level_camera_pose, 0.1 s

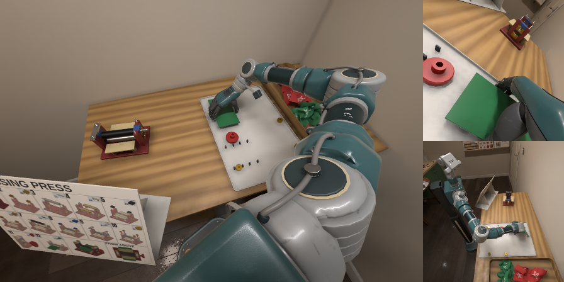R 62 558 498, 2 100 1, -95 2 -30, 96, tips 15 -12 122, 21 109 122, 4 109 124, -12 110 120, -28 107 100. Base. Head -36 58. Camera 1381, 0 85 53, 100 0 0
R516640375502600501405502470096t500500500i500500500m500500500r500500500l500500500 B500500500 E500500

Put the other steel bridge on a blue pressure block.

R516640375502600501405502470082t503522504i500500501r500500499
